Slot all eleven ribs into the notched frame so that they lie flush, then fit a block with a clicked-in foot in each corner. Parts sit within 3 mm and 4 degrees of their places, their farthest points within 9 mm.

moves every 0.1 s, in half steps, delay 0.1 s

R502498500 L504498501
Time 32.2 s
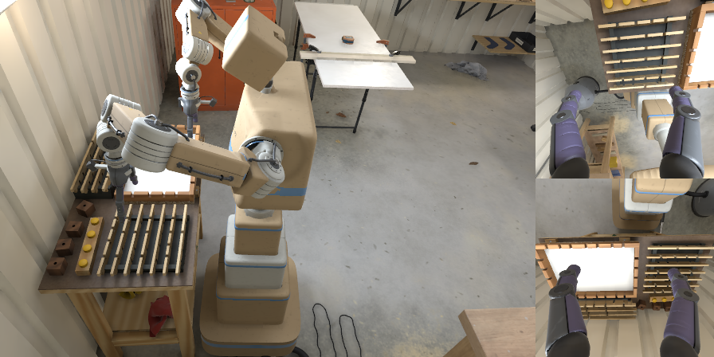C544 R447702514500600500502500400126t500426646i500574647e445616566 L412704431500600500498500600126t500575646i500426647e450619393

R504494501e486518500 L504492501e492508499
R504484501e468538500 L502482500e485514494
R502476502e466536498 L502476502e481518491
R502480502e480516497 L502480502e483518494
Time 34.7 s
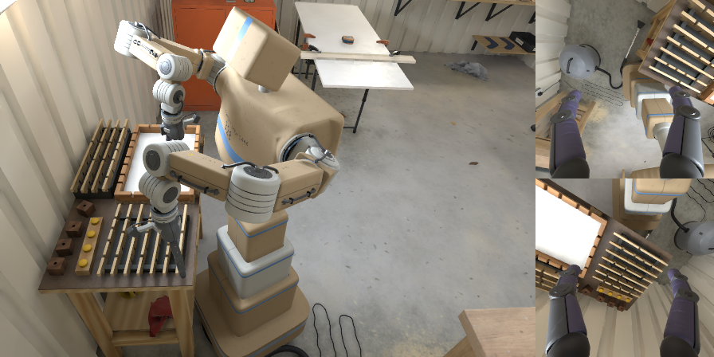C544 R440698472500600500555500417126t500426646i500574647e407622512 L456700383500600500445500583126t500575646i500426647e506623368

B501503572
B502503565
B502502560
B501501552
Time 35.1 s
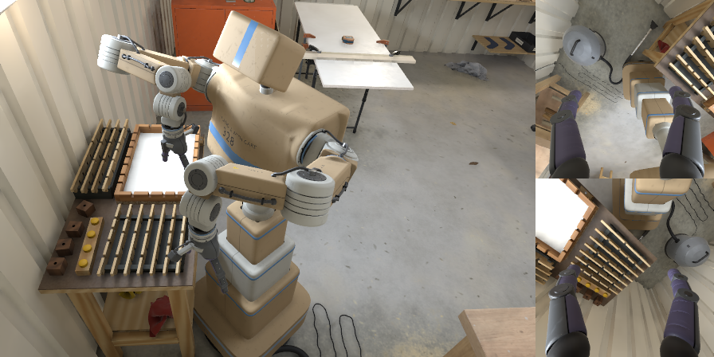C544 R444698456500600500572500430126t500426646i500574647e403622488 L478700372500600500428500570126t500575646i500426647e531623368

B501501544
B501501533
B500501524
B500501513
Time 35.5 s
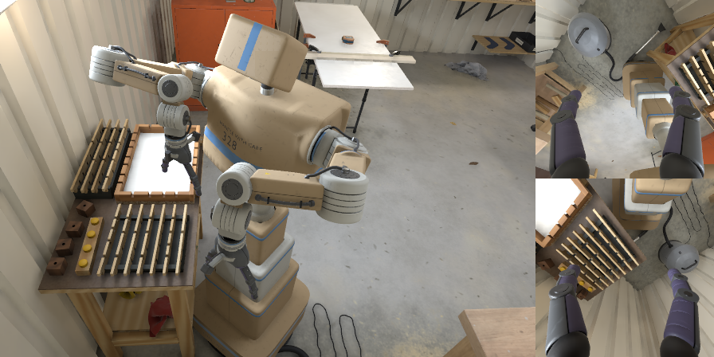C544 R449698446500600500581500441126t500426646i500574647e404622472 L494700368500600500419500559126t500575646i500426647e547623372

hold
hold
hold
hold
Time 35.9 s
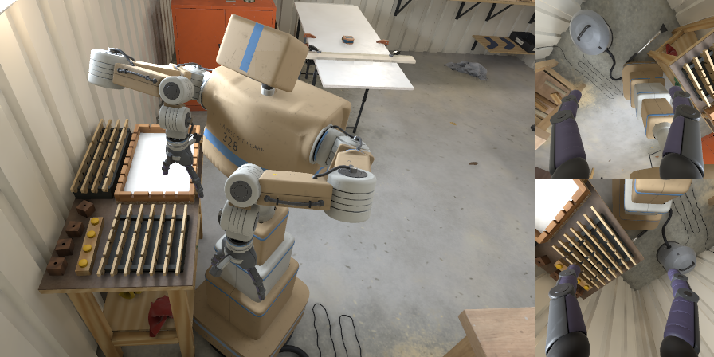C544 R449698445500600500582500442126t500426646i500574647e404622471 L496700367500600500418500558126t500575646i500426647e548623372

hold
R499504504500498500500t500504500i500496500
R498510504500496500500t500512500i500488500e498500504
R496512503500496500500t500512500e497496506
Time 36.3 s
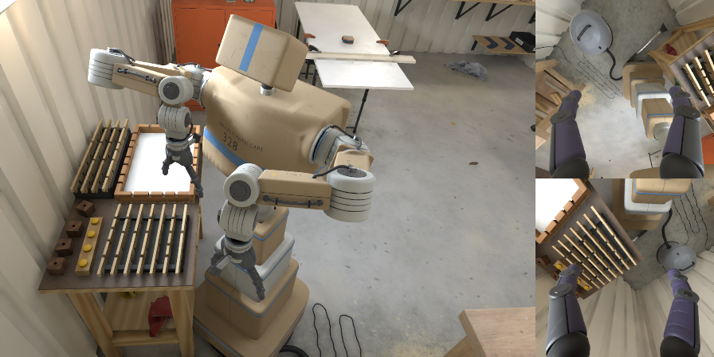C544 R449699445500600500582500443126t500427646i500573647e404622471 L496700368500600500418500558126t500575646i500426647e548623372

R496514503500494500500t500510499i500490499e498496504
R493522505500490500500t500507500i500490500e496500503
R489532505500488500500t500505500i500489500e493502505
R489536505498488500500t500505500i500488500e496502503
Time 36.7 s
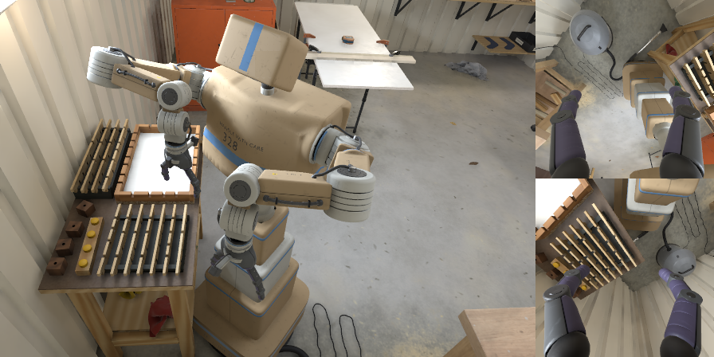C544 R448703446500600501585500447101t500441646i500558647e403621472 L496700368500600500418500558126t500575646i500426647e548623372

R487538506498486500500t500506500i500489500e498504502
R487542506500484500500t500507500i500488500e492516497
R485544506500484500500t500508500i500488500
R485546506500484500500t500508500i500488500
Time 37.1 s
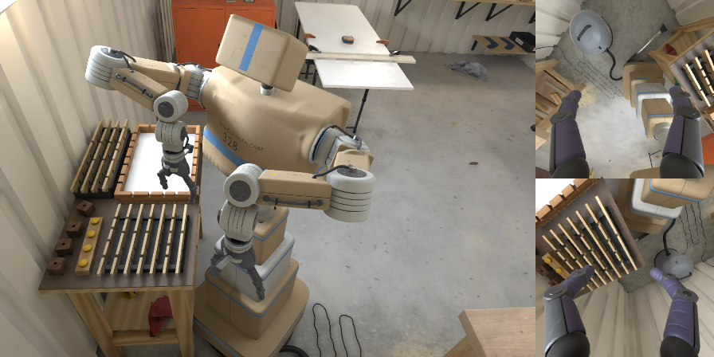C544 R445713446500600501591500458077t500449646i500543647e402624471 L496701368500600500418500558126t500575646i500426647e548623372

R485548506500484500500t500508500i500488500
R485548506498484500500t500508500i500488500
R485546504498484500500t500508500i500488500
R485548506500484500500t500511500i500494500
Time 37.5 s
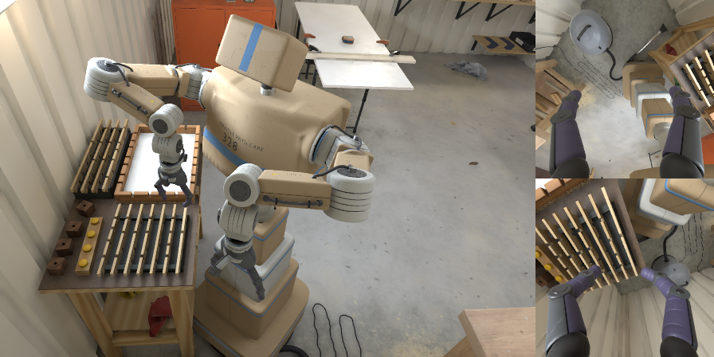C544 R442722447500600501594500467056t500458646i500530647e399630470 L496700367500600500418500558126t500575646i500426647e548623372

R485548506500482502500t500512500i500494500
R487546506498482502500t500512500i500496500
R487546506498484500500t500506500i500498500
R485548506500484500500t500509497i500484495e488534502
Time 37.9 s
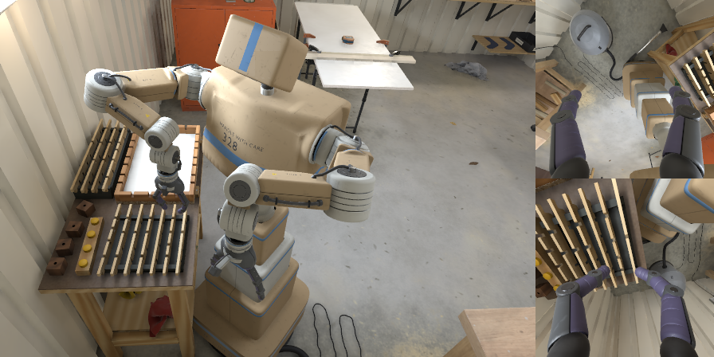C544 R438733448500600500598500480034t500472646i500522647e397639469 L496700368500600500418500558126t500575646i500426647e548623372

R485548506500484500500t500505500i500499500
R485546504498484500500t500510497i500486495
R487546504498484500500t500500501i500507502
R489546505500486502500
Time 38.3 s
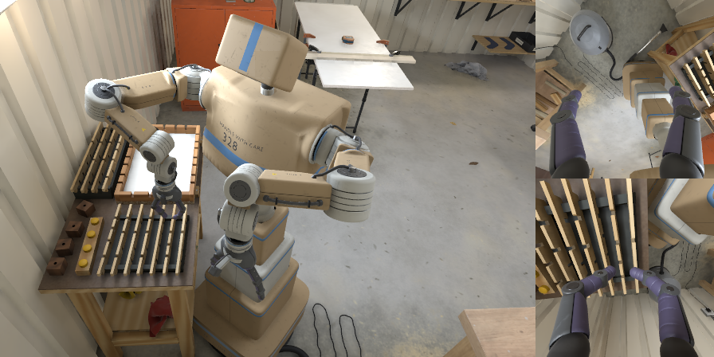C544 R435745448501600500600499493013t500482644i500512644e395648470 L496700368500600500418500558126t500575646i500426647e548623372

R489548505500488502500
R491546505498490500500t500499501i500504501
R491542505498490500500
R496536503500492500500
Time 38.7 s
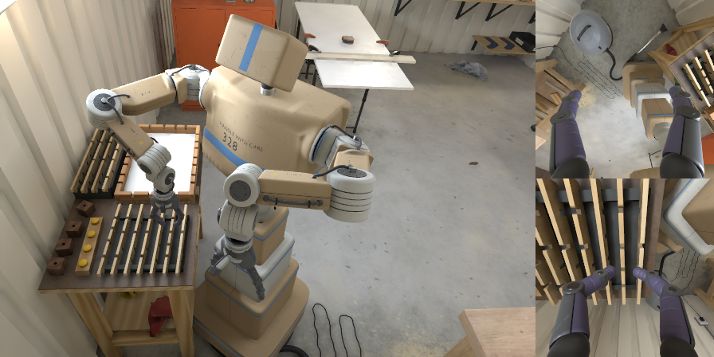C544 R432755449500600500600500501024t500479646i500520647e394655471 L496700368500600500418500558126t500575646i500426647e548623372

R496532503500496500500
R498530502
R500526502498498500500
R500520502
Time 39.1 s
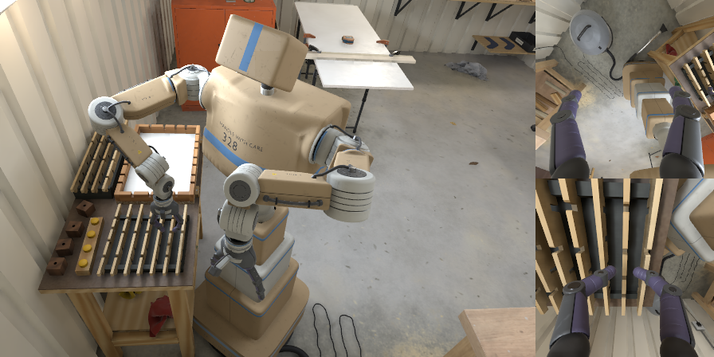C544 R431763449500600500600500505024t500479646i500520647e394661471 L496700368500600500418500558126t500575646i500426647e548623372

R500512502
R502510502
R502508502
R502504502
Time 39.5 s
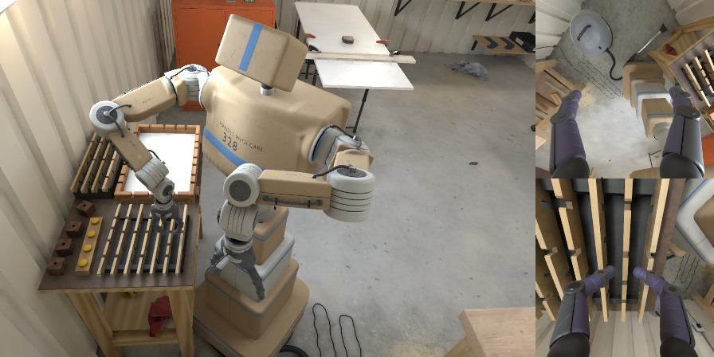C544 R431767449500600500600500506024t500479646i500520647e394664471 L496700368500600500418500558126t500575646i500426647e548623372

hold
hold
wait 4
R502494502
hold
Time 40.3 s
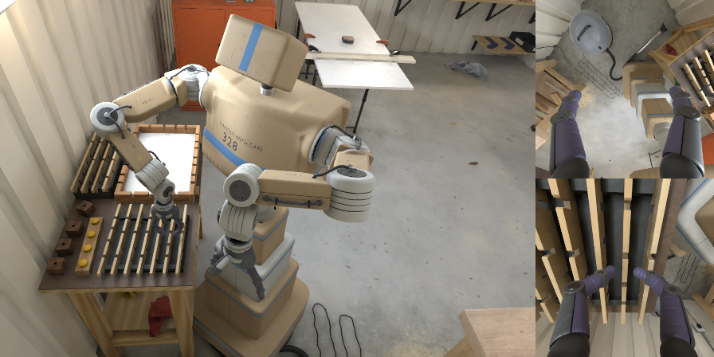C544 R431767449500600500600500506024t500479646i500520647e394664471 L496700368500600500418500558126t500575646i500426647e548623372

hold
hold
R502512502t500505500i500495500
R502526502500498500500
